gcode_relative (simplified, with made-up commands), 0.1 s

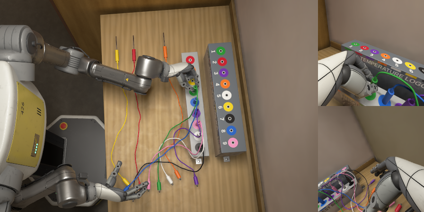R 407 -113 212, 54 67 -50, 78 -63 0, 104, tips 9 -10 133, 25 112 135, 7 113 135, -11 113 131. L 638 246 141, 51 -50 -69, -70 -72 0, 1, tips 16 -38 134, 17 -62 135, 7 -48 67, -11 -47 60. Base. Camera 512 -169 1460, -1 24 -97, 100 2 -1

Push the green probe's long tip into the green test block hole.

T2 G91 G1 X0.7 Y-1.2 Z-5.1 A0.0 B0.0 C0.0 S0.0
T2 M100 (thumb) 0.0 1.0 0.0
